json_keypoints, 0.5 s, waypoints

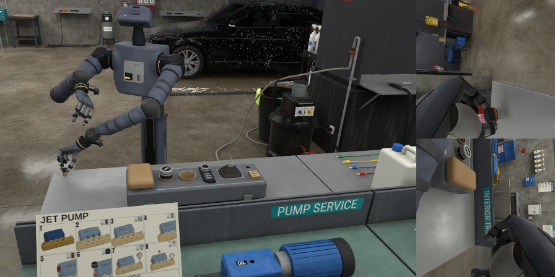R 602 -14 321, 56 -19 -81, 32 95 0, 34, tips 15 13 124, 15 81 125, 7 43 74, -10 40 66, -22 39 60. L 576 -149 41, 59 -6 -80, 11 99 0, 12, tips 15 -27 125, 15 -65 126, 6 -44 74, -10 -40 66, -22 -39 59. Base. Camera 1851 966 914, -88 -26 -40, -31 95 4
{"right": {"points": [534.2, 8.1, 417.7, 593.0, -40.0, 321.0, 610.2, 11.1, 321.0], "thumb": [15.1, 13.0, 124.4], "index": [14.8, 80.8, 125.4], "middle": [6.6, 43.2, 74.2], "ring": [-9.9, 39.9, 65.7], "little": [-21.5, 39.3, 59.7]}, "left": {"points": [505.5, -141.3, 137.5, 578.2, -133.2, 41.0, 574.7, -164.7, 40.9], "thumb": [15.3, -27.3, 124.9], "index": [15.2, -64.5, 126.1], "middle": [6.1, -43.5, 74.5], "ring": [-10.0, -40.4, 66.3], "little": [-21.7, -39.3, 59.3]}, "base": [0.0, 0.0, 0.000]}

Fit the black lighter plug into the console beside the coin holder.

{"right": {"points": [534.3, 8.2, 417.6, 593.1, -39.9, 320.9, 610.2, 11.2, 320.9], "thumb": [15.0, 12.6, 124.4], "index": [15.0, 81.4, 125.4], "middle": [6.6, 43.2, 74.3], "ring": [-9.9, 39.8, 65.6], "little": [-21.5, 39.5, 59.5]}, "left": {"points": [511.1, -128.3, 146.7, 583.4, -124.8, 50.5, 581.8, -144.7, 50.6], "thumb": [17.2, -53.5, 115.2], "index": [19.2, -40.5, 116.2], "middle": [6.2, -43.7, 69.4], "ring": [-10.0, -40.4, 61.1], "little": [-20.5, -39.3, 55.8]}}
